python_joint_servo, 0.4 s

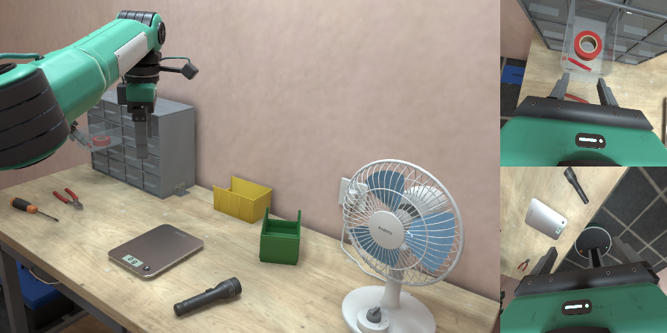R joints 107 10 -87 84 -74 98 -105, 565 49 410, 0 0 -100, 0 -100 0, 110. L joints -32 32 62 128 39 -89 22, 290 684 195, 43 43 -79, 71 -71 0, 56. Torso joints 767. Camera 644 -815 713, 14 91 -38, 99 -13 4
right.servo_j([1.865, 0.179, -1.511, 1.467, -1.293, 1.709, -1.825])
right.gripper.move(0.110)
left.servo_j([-0.554, 0.562, 1.081, 2.233, 0.684, -1.560, 0.380])
left.gripper.move(0.056)
torso.move(0.767)

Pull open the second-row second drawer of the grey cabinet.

right.servo_j([1.866, 0.178, -1.511, 1.467, -1.293, 1.709, -1.823])
left.servo_j([-0.554, 0.558, 1.089, 2.228, 0.693, -1.557, 0.374])
left.gripper.move(0.073)
